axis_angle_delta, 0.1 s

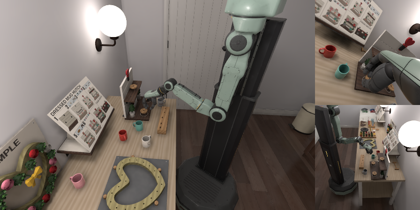R 207 -474 162, 4 -13 -99, 31 -94 13, 15, tips 20 40 148, 30 74 150, 8 73 149, -13 49 76. Base. Camera 913 240 896, -61 -54 -58, -66 75 -1

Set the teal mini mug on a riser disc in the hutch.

position: 4.3 0.2 -2.9; rotation: -0.10 -0.08 0.99 8.6; gripper: 1.5; thumb: 0.0 0.0 0.0; index: 0.0 0.0 0.0; middle: 0.0 0.0 0.0; ring: 0.0 0.1 -0.2
base: 0.0 0.0 0.0
